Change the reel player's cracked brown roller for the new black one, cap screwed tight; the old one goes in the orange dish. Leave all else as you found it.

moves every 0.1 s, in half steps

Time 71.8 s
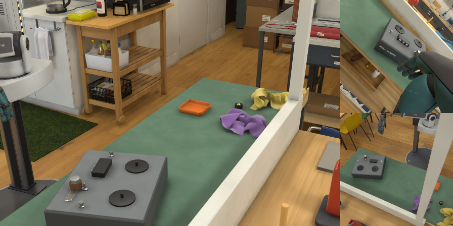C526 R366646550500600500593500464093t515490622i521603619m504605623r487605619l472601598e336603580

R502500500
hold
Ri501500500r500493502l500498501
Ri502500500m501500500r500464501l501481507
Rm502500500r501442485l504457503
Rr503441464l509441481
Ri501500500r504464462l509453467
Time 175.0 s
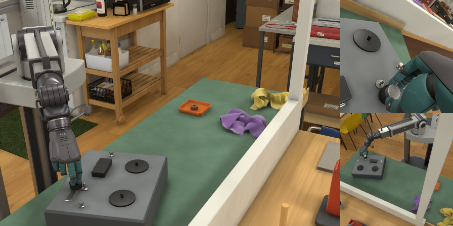C526 R437670494501600502527501404018t514531622i524564623m506564622r492528566l483530558e414619540

R504498499498614502500
R504498499499614504500r500501497l501501500
R504500499499616504500
R502498500498618502500
R502498500501616504500
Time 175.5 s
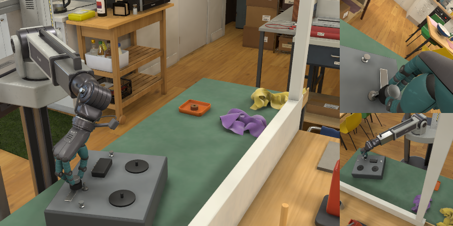C526 R437670494502600500426501433018t515531622i524564623m506564622r492529564l484531556e439619538

R502498498503618504500
R502498498502618502500
R502498500502618502500
R502498500503598504500t502508497i499495499m500497499
R500500500502556502500t500501500i500499500m500499500r500500499l500500501
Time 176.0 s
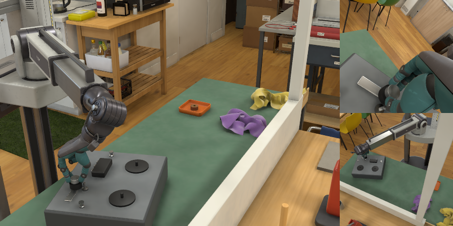C526 R437670494501600499402501521018t515531622i524564623m506564622r492529564l484531556e452619513

R500500500500522500500t500499500i500501500m500501500r500500501l500499500
Rr499500500l501500500
Rt501500500i500501500m500501500r500500499l501500500
Rt501500500i500501500m500501500r500500499
Rt501496500i500504500m500504500
Ri500504500
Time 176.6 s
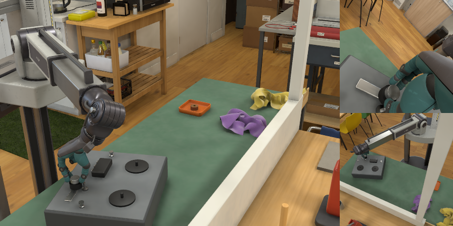C526 R437670494501600499405501530026t515527622i524568623m506568623r492529565l484531556e452619511

Rr500500501l500500502
Rr499501506l499500505
R502500500502498500500i500501500m500501500l499501510
R502498500502496502500l499500506
R502498502500476502500r500501503l500500506
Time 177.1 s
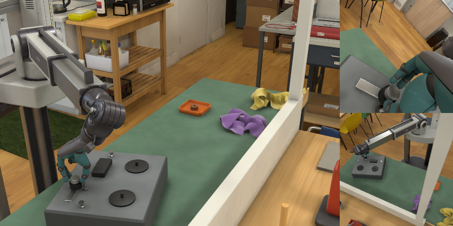C526 R437669494500600500404500526030t515525622i524570623m506570623r492530572l482531564e452619510

R502500502500432500500r500501503l500500505
R502500500500398500500r500501503
R502498502500386500500r500501503
R502498502498384500500r500501503l500501502
R500498502498384498500l500501502
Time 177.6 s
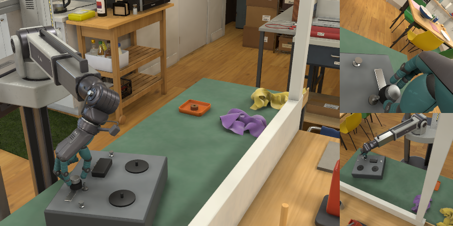C526 R437669494500600502425501434030t515525622i524570623m506570623r492531577l482531569e445619533

R500500502498382498500
R502500500498382498500l500501502
R500498500498384498500
R500498500498386498500
R500498500497388496500
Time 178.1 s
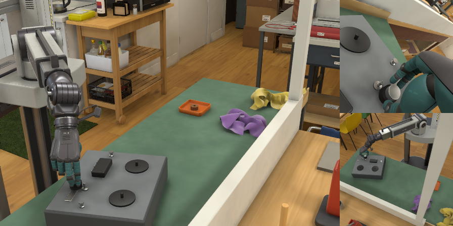C526 R437670494498600501525502403030t515525622i524570623m506570623r492532578l481532571e420619543

R500498498499390496500
R500500498499390496500
R500500498499386496500
R502498498502382498500t500502500i500498500m500499500
R502498498502382498500t500505499r500499499l501500499
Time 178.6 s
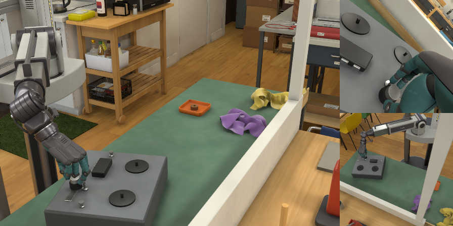C526 R437669494498600499597501477029t515526622i524569623m506570623r492532578l481532571e404619524

R502500498502384498500t501509498i499496499m500496499r500499496l501499497
R502500498502382498500t500502500i500497500m500498500r499500500l501500500
R504498497504382499500t500498500i500496500m500496500
R504498499504384501500t499497501m500497501r500500502l500501502
R504500499502394502500i500496500m500496501
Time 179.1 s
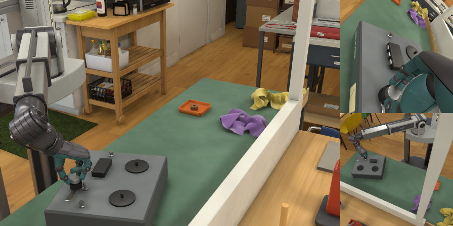C526 R437669494500600498564501577023t515527622i524565623m506565623r491531579l482532570e413619496

R502500498502434500500i500496499m500496500
R502498500504476501500t500506499i500498500m500498499r500500498l501500499
R500498500502496502500t501512497i499495499m500496498r500499496l501499496
R500500498500514502500t502515495i499493498m500494497r500499496l502499496
R502500500500558502500i499492498m500493497r500499496l502499496
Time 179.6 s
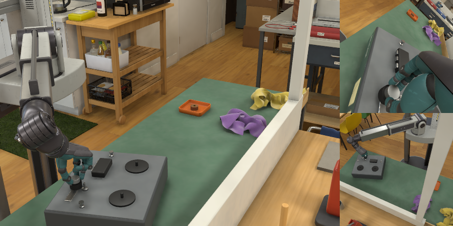C526 R437670493500600499557501582019t515530621i524564623m506564623r492531575l483531567e419619492

R502500502500600500500t502514496i498490498m500491497r500499496l502500496
R500498502500614498500i498490498r500499496l501499496
R500498502500618498500r500499496l501499496
R502500502500618500500r500499496l500499496
R502500502498618500500r500499496
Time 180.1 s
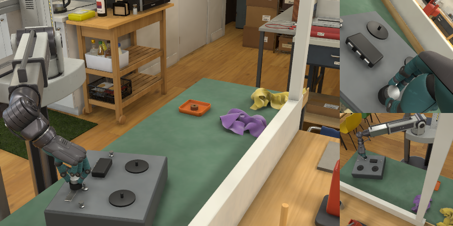C526 R437670494499600501599501489019t514530622i524563623m506563623r492529570l483530560e404619514

R502498502498618500500t504515495r500499496l500500498
R502498502498618500500r500499496l501501498
R502500502498614500500
R502500502496612501500
R502498502496610501500r500500497
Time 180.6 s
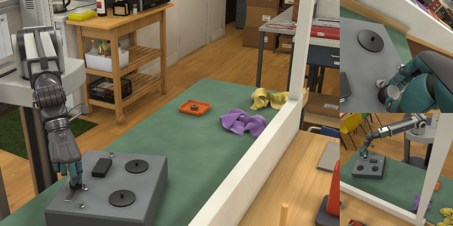C526 R437670494500600501535501406019t515530622i524564623m506564623r492528566l484531557e413619539

R504498501498612502500
R504500501498614502500
R504500501498616502500
R504498499500616502500
R504498499500618502500
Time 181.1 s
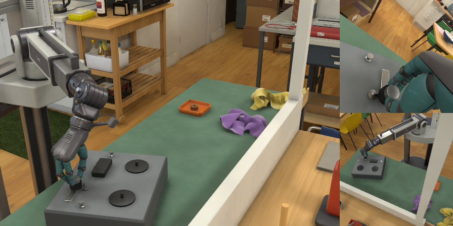C526 R437669494501600501442502419018t515530622i524564623m506564623r492528565l484531557e437619539

R504500499501618504500
R504500499501618504500
R502498500502618502500
R502498500502612502500t502511496i499493498m499493497
R502500500502574502500t501504499i500497500m500498499r500500499l500500501
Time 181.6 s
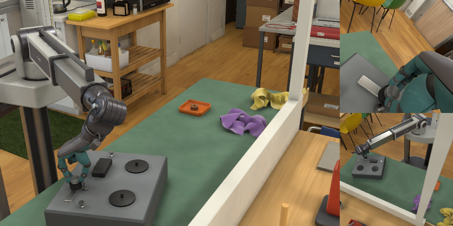C526 R437670494500600499403501522019t515530622i524564623m506564623r492528565l484531557e452619515

R502500500502532500500t499500500i500501500m500501500r500500501l500500501
R502500500500510500500t500499500r499500500l501500500
Ri499501500m500501500r500500499l501500500
Rt501499500i500501500m500501500r500500499
Rt501498500i500503500m500503500
Rt501495500i500506500m500506500r500500503l500500502
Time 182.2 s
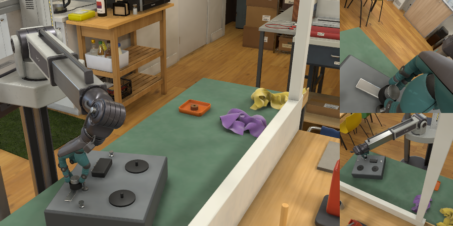C526 R437670494500600499405501530025t515527622i524567623m506567623r492528566l484531557e452619511

Rt500497500i500505500m500504500r499501505l499500505
Rr499501506l499501510
Rl499500506
R502498500502498500500r500502505
R502498502502490500500r500502505l500500502
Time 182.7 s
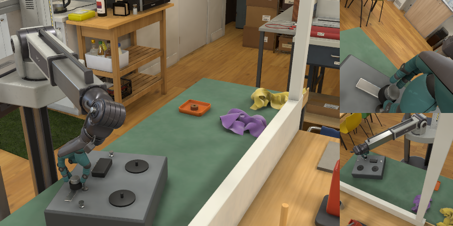C526 R437669494501600500404501528031t515524622i524571623m506570623r492530575l482531565e452619510

R502498502500450500500i500499500r500502504l500501502
R502500500500408500500l500502506
R500498500500388500500
R500498502498384500500
R500498502496384501500
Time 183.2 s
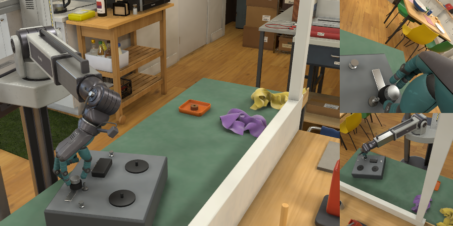C526 R437669494500600501419501442031t515524622i524570623m506570623r491531578l482532570e446619530

R502500502498382500500l500500501
R502500502498382498500
R502500502498382498500
R500498500498384498500
R500498498497388496500
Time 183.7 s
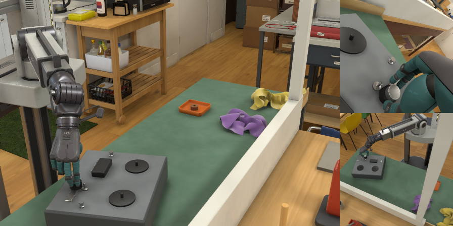C526 R437670494499600501506502400031t515524622i524570623m506570623r491531578l482532570e422619543

R500498498499390496500
R500500498500388498500
R500500498500388498500
R502498498499384496500t500501500i500499500m500498500
R502498498501384496500t500502500
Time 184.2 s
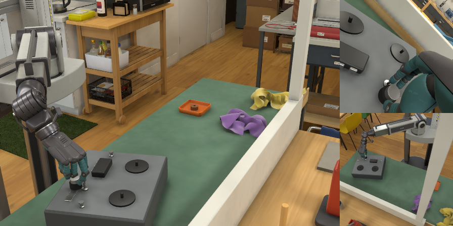C526 R437669494498600499591501458030t515525622i524570623m506570623r491531578l482532570e405619527

R502500498502382498500t500501500i500496500
R502500498502384498500t500503500i500493500m500496500
R502500500504382499500t500505500i500493499m500494500
R502500500504382501500m500494500
R504498497502384500500t500504500i499499500m500499500
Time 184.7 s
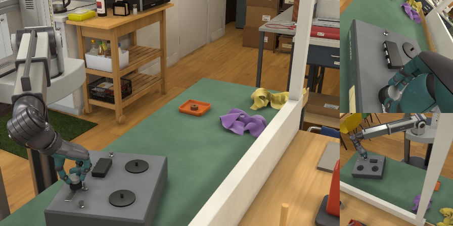C526 R437669494500600498570501572020t515529622i524564623m506564624r491531578l482532570e412619498

R502498498502416500500t500504499i499498500m500497499
R502498500502460502500t500509497i499493499m500494498r500499496l501499497
Rt501514495i499489498m500492497l501499496
R502500500502504502500m500492496r500499496l502499496
R502500500502540502500i498492498r500499496l502500496
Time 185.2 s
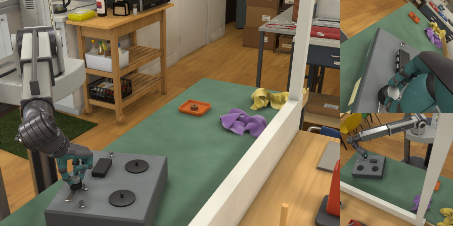C526 R437669494500600500549500587018t515530622i525563623m506563623r492531575l483531566e419619491

R500498500500586500500r500499496l502500496
R500498500498610500500r500499496l501499496
R502498500500616500500r500499496l500499496
R502498500500618498500r500499496l500499497
R502498500498616498500r500499496l500500497
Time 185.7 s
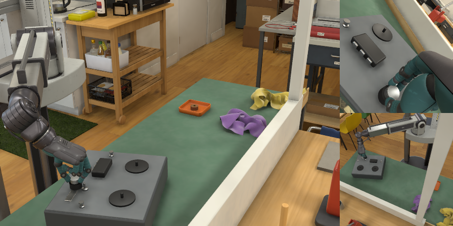C526 R437670494499600501600501497018t514530622i524563623m507564623r492529569l483530559e404619511

R502498500498618500500r500499496
R502498502498616500500
R502498502496616501500t503514495m499493498r500500497l500501499
R502498502496614503500
R502498502498610502500
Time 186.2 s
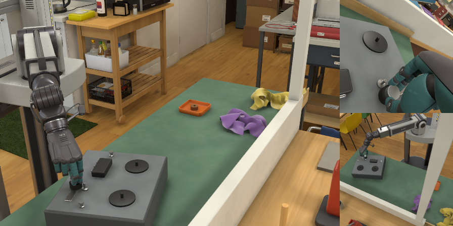C526 R437670494500600501552502414018t514530621i524563623m506564623r492528566l483531557e412619538

R502498502498610500500r500501497
R502498502498614502500
R502498500499616504500
R502498500499618504500
R502498500499618504500
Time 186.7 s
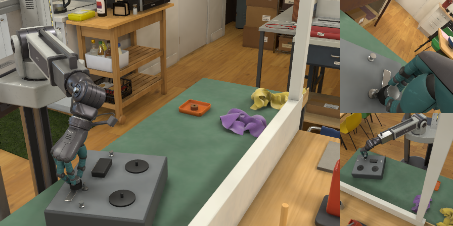C526 R437670494501600501439501421018t514530621i524563623m506563623r492529564l483531556e435619540

R502498500501616504500
R502498502500616502500
R502498502502618502500
R502498502502618502500t508514496m500492497
R502500500502590502500t503507498i499496499m500497498r500500499
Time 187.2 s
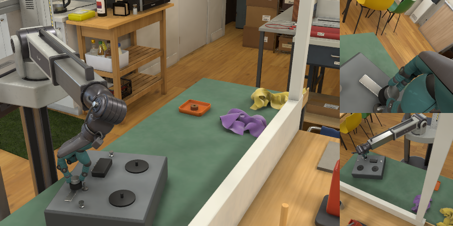C526 R437669494501600499400501509018t512530621i524562623m506564623r492529564l483531556e452619517

R502500500502548502500t499500500i500501500m499500500r500500501
R502500502502516500500t498500500m500501500r499500500
Rt499500500i500501500r500500499
Rt500499499i500501500m500501500r500500499
Ri500501500m500502500
Rt500495500i500505500m500505500r500500501
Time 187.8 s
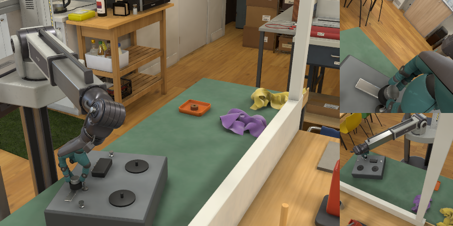C526 R437669494501600500405501530023t512528621i525565623m506566623r492529564l483531557e452619510

Rt501495501i499507500m500505500r500500503l499501504
Rt502497501i499505500r499501509l500500506
R502500500500498500500t503499501l500500510
R502500500500496500500t502497500i500503500m500504500r499502508l500501507
R502498500500478502500r500501503l500501503
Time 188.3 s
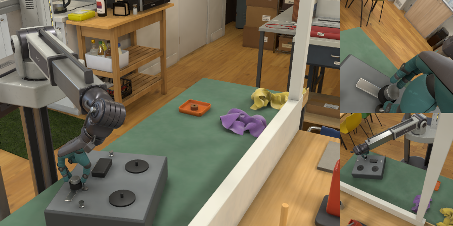C526 R437669494501600500404501529034t514523622i524572623m506572623r491530575l482531566e452619511

R502498500500440502500t501498500r500501503l500501502
R500498502500412500500l500500504
R500500502500402500500
R502500502498400500500
R502498500498400500500
